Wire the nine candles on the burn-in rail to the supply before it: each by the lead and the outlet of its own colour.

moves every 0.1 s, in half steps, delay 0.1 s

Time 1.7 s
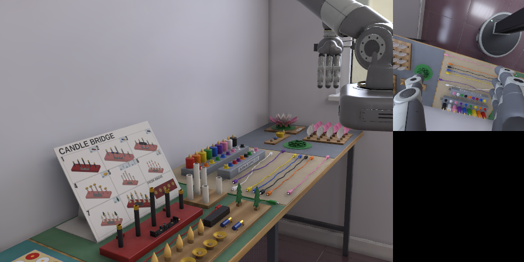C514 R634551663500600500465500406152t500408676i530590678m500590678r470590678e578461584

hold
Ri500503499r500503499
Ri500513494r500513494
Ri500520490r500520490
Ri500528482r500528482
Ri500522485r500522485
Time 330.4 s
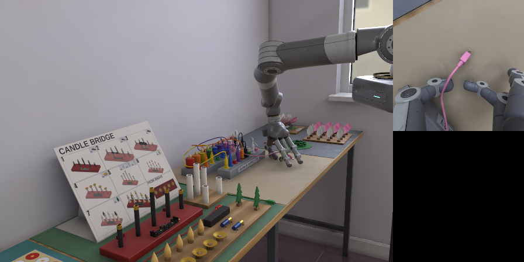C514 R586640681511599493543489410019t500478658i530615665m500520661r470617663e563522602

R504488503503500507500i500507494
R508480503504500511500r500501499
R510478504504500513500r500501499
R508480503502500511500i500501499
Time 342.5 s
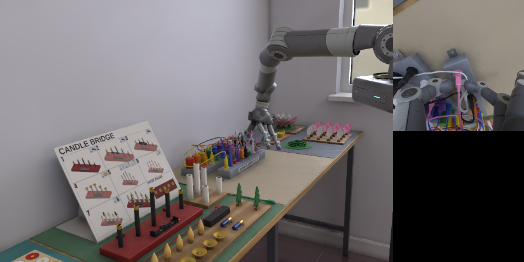C514 R562627695480596481551493414019t500479658i530625657m500521660r470624657e577511623

Rm500495500
Rt500499500m500495500
Rm500495500
Rt500499500m500499500
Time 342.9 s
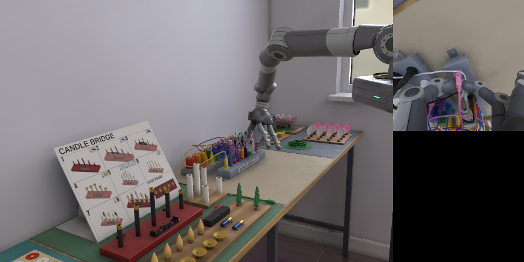C514 R562627695480596481551493414010t500481658i530625657m500515661r470624657e577511623

Rt500508496i500498502m500488493r500497503
Rt500516491i500495505m500477484r500495505
Rt500521487i500492507m500469477r500493506
Ri500492507r500492506
Ri500492506m500470479r500492506
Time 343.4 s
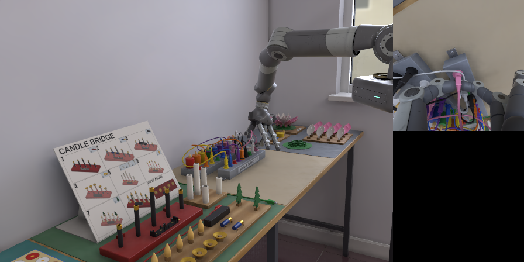C514 R562627695480596481551493414006t500484657i530621661m500513659r470621661e577511623

Rt500519488i500491506r500492506
Ri500493505r500492505
R500504500t500520487i500492505r500492505
R500510500i500492505m500469478r500492505
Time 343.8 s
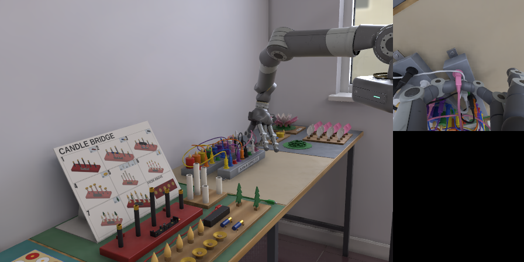C514 R562627695480596481551493414005t500484657i530610668m500513659r470611668e577511623

R500514498i500494503r500492505
R500518498i500495503r500492505
R502518498t500519488i500496502r500494503
R502518498i500495502
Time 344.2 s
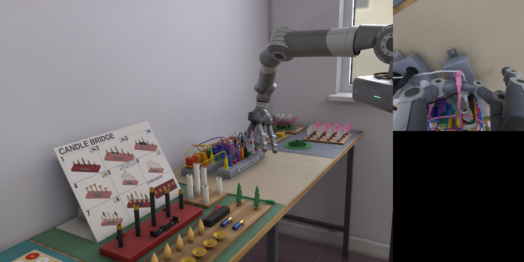C514 R561627695480596481551494414006t500485657i530603673m500513659r470601674e577511623

hold
Ri500497501r500497501
Ri500498501m500469479
R500510500t500513492i500505497m500477485r500506497
R498502500t500502498i500517490m500493495r500519489
R498500500t500494501i500522486m500505500r500520488
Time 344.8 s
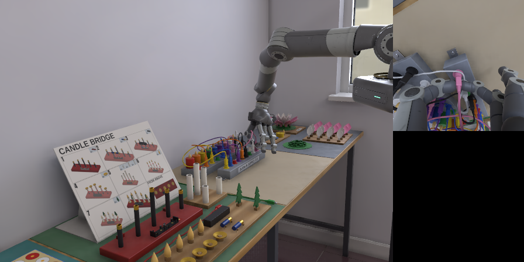C514 R561627695480596481551494414006t500484657i530597675m500513659r470596676e577511623

R498500500500500500500t500493501i500520486m500507501r500516489
Rt500493502i500514489m500508502r500514489
Rm500507501
Rt500498501m500505501
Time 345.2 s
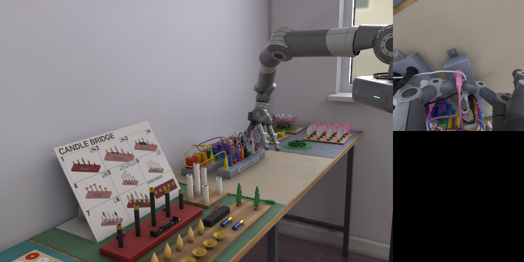C514 R561627695480596481551493414017t500479657i530620660m500519660r470618662e577511623

hold
Rt500501500
Rm500501501
R502492500m500500501
R502476500
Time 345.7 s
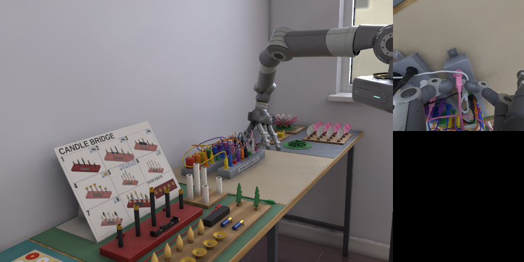C514 R561627695480596481551493414022t500477658i530624657m500523660r470624657e577511623

R504452503504500501500m500499500e488470486
R507430505508500501500m500498500e484452477
R505426505517500507500m500498499e474442459
R502440502533500512500e460442434
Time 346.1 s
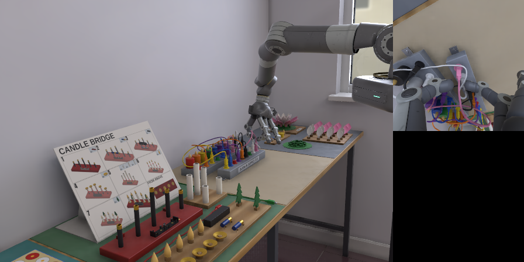C514 R562617696480597484551496414021t500478658i530624657m500522661r470624657e574504620

R502452500544502516500e457444420
R500448500552502519500m500499500e459448410
R504442501556504520500e463458408
R504432499550506517500
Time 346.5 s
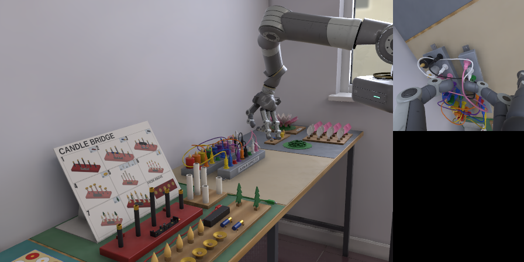C514 R562605697468594514549529418020t500478658i530624657m500521660r470624657e566492603

R503420494540504513500
R500402486523502508500
R498390473508502501500
R496416439495514495500e505434412
